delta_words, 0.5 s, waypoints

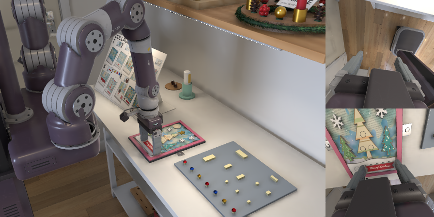R -62 686 983, 0 100 0, 50 0 -87, 87. L -519 594 1325, 0 100 -1, 49 -1 -87, 94. Base. Camera 1495, -1 48 88, 100 3 0

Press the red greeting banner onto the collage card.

R up 5 tipaway 0 close 40 L right 0 B500500500
